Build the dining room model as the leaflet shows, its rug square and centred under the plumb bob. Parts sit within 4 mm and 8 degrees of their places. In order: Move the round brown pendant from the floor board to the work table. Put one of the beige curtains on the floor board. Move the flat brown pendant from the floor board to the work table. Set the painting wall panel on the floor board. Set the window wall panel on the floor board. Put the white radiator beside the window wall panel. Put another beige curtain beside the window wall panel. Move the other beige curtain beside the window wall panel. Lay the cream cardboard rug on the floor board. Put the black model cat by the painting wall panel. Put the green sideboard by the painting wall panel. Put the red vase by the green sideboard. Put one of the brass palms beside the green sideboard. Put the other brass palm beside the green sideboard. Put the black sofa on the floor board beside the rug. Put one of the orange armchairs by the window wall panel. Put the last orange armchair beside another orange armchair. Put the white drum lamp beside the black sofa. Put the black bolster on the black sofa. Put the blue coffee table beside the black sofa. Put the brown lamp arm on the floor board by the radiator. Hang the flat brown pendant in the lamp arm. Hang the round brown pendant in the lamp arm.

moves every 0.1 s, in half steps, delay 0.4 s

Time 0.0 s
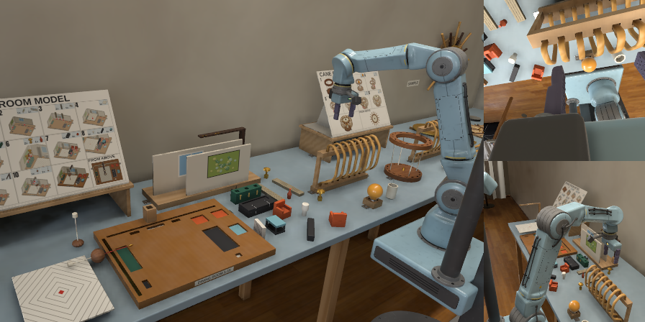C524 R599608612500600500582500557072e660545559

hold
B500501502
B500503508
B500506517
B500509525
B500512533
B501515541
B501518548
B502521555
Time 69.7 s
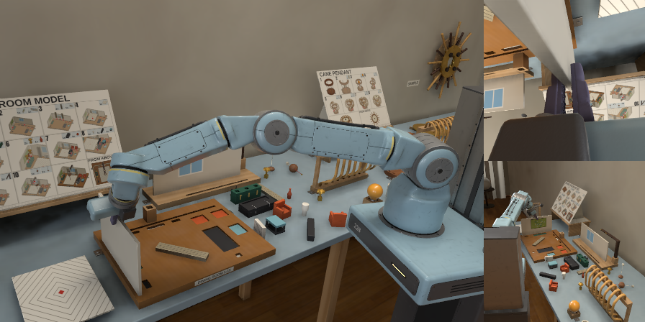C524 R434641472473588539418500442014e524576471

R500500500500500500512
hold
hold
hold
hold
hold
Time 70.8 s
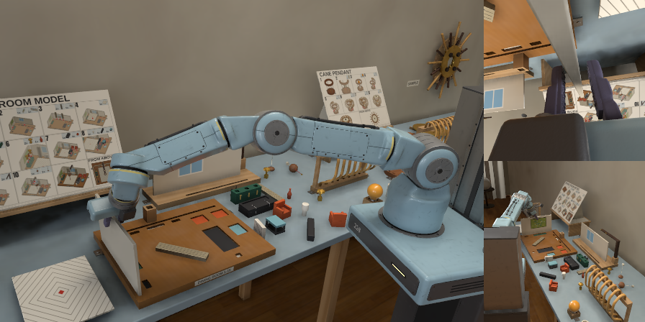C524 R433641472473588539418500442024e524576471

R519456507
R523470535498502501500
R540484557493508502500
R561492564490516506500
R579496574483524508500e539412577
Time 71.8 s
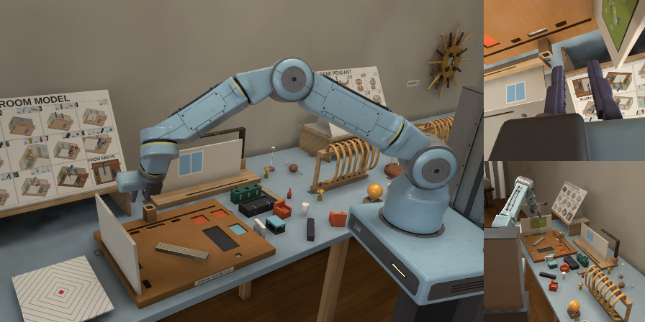C524 R455630490472590533410488457024e536541491

R570500606467548506500
R559498611467548506500
R541500617468550504500
R529498622468550502500
R511498625469548500500
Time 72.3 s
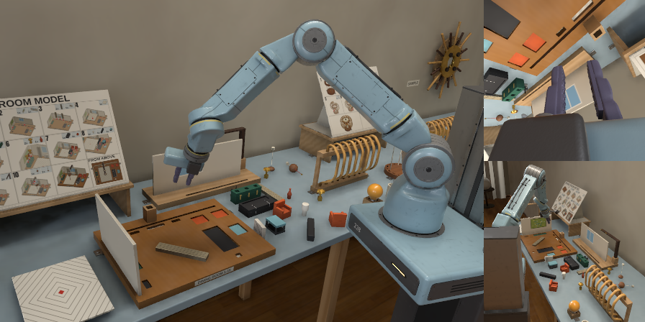C524 R476630513473594519404474496024e552527513

R498498628469548498500
R488500627471546498500e519564584
R485498624474542497500e510572571
R484498618478536496500e497574555
R483498607483530495500
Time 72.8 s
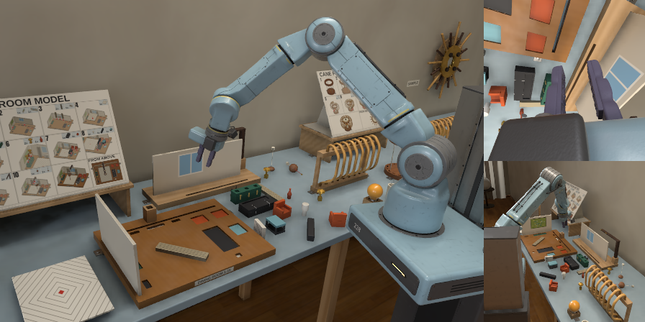C524 R484629549477597501416479551024e563534539

R486498598485524496500
R489500584488518497500
R492500575492514498500
R493510550496508499500
R493524525
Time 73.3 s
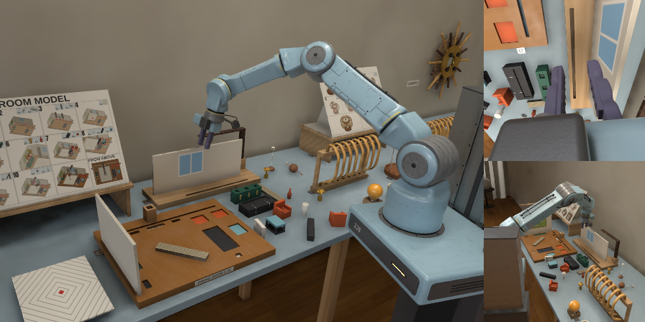C524 R480629577478597489435494576024e561554553

R495522509
hold
R500500500
hold
R500502500
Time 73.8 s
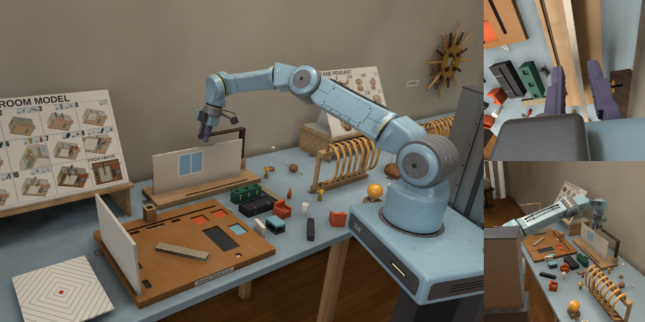C524 R478632591479597486442499581024e556568554

R497518497
R491540494
R489548493
R491536495
R493520502
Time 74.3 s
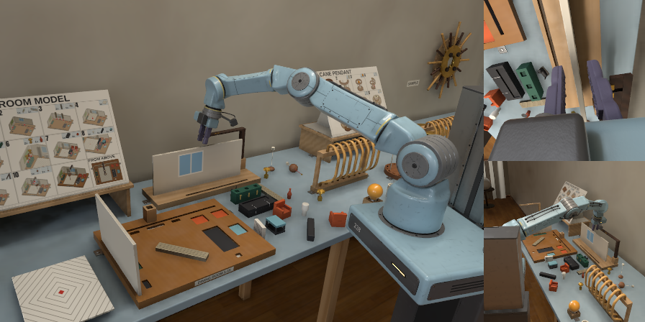C524 R478633591479597486442499581024e556568554

R492508508
R494502507
hold
hold
R499500502500500500476
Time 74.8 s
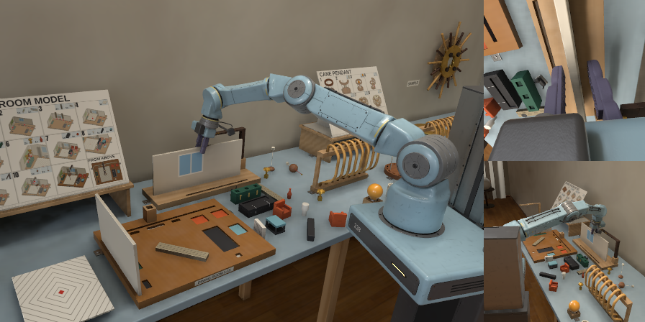C524 R476642591479597486442499581024e553576554

hold
hold
hold
hold
hold
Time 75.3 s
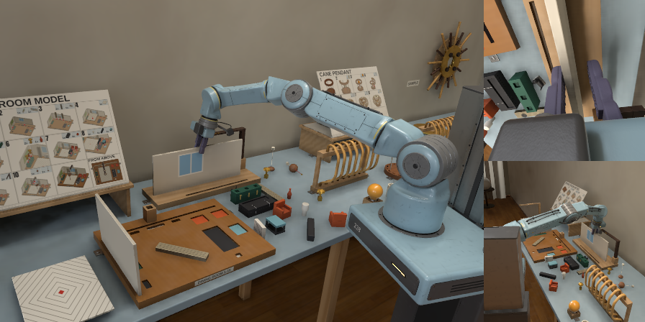C524 R475641591479597486442499581017e553577553

hold
hold
R501476498
R501452498
R500436494
